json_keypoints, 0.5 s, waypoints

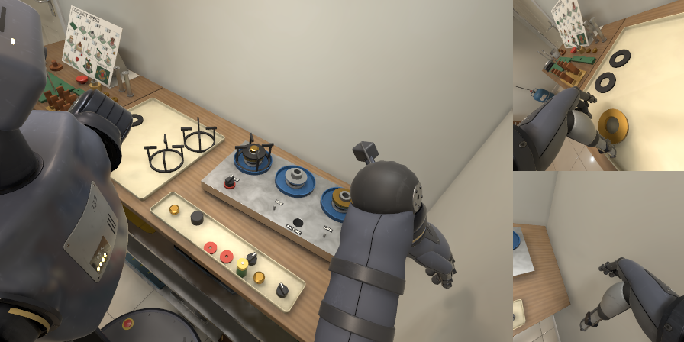R 607 -59 432, 0 0 -100, 100 0 0, 96, tips 15 -12 123, 21 106 124, 4 106 125, -13 107 122, -28 104 102. L -149 637 80, 1 0 -100, 35 -94 0, 67, tips 15 9 124, 15 -102 125, 6 -44 74, -10 -40 66, -21 -40 59. Base. Camera 323 -285 871, 10 70 -71, 99 -6 9
{"right": {"points": [607.0, -59.0, 552.3, 548.9, -59.0, 432.4, 664.9, -59.0, 432.3], "thumb": [15.0, -12.0, 123.1], "index": [21.1, 105.6, 124.2], "middle": [4.0, 106.3, 125.3], "ring": [-12.5, 106.7, 121.6], "little": [-28.1, 104.4, 102.2]}, "left": {"points": [-149.3, 637.0, 199.5, -133.3, 596.4, 79.6, -163.8, 678.1, 79.5], "thumb": [14.8, 9.5, 123.8], "index": [14.9, -101.7, 125.0], "middle": [6.3, -43.8, 74.3], "ring": [-9.6, -40.4, 66.0], "little": [-21.0, -39.6, 59.3]}, "base": [0.0, 0.0, 0.000]}

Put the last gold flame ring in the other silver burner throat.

{"right": {"points": [607.7, -58.5, 552.1, 549.5, -58.6, 432.1, 665.5, -58.6, 432.0]}, "left": {"points": [-155.8, 635.2, 161.8, -140.0, 595.6, 41.7, -171.6, 675.5, 41.9], "thumb": [15.0, 8.8, 124.5], "index": [14.8, -102.6, 125.0], "middle": [6.3, -44.0, 73.6], "ring": [-9.7, -40.2, 65.8], "little": [-21.6, -39.6, 58.6]}}
